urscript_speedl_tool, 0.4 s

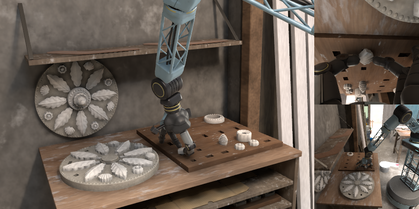R 74 505 1176, 19 96 21, -47 -10 88, 29, tips 0 -28 158, 30 112 167, 0 24 160, -30 117 164. Base. Camera 541, -1 27 96, 100 5 0

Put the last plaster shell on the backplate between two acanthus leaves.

speedl(in_tool([-0.011, 0.004, -0.048, 0.00, 0.00, 0.00]), a=5)
rq_move(232)
set_thumb([0.000, 0.007, -0.004])
set_index([0.000, -0.019, 0.012])
set_middle([0.000, -0.010, -0.006])
set_ring([0.000, -0.027, 0.018])
set_base([0.000, 0.000, 0.000])
